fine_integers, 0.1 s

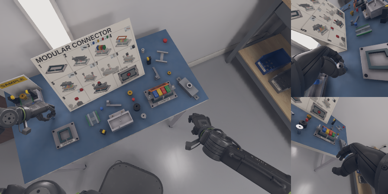R 463 -129 977, 0 0 -100, 92 40 0, 30, tips 13 18 104, 20 61 105, 5 60 105, -8 34 56, -18 33 51. L 288 475 899, -10 -10 -99, -98 20 8, 16, tips 13 -24 104, 20 -51 105, 5 -55 105, -8 -36 47, -18 -35 43. Base. Camera 242 28 1711, 34 9 -94, 36 -93 4
46297,-12852,97739,17178,26286,-14,2998,1267,1778,10418,1983,6064,10526,529,6009,10498,-826,3382,5585,-1806,3277,5050,28828,47537,89864,18975,-23253,230,1639,1288,-2379,10429,2028,-5092,10496,521,-5464,10515,-842,-3637,4683,-1835,-3500,4261,0,0,0

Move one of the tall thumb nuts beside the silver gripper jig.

46301,-12860,97738,17182,26293,6,3010,1279,1751,10422,1982,6108,10524,530,5985,10458,-843,3427,5537,-1726,3284,4995,28812,47591,89529,18950,-23223,224,164,1306,-3787,10026,1885,-4520,10284,492,-4581,10138,-851,-3658,4677,-1803,-3501,4254,0,-1,-1
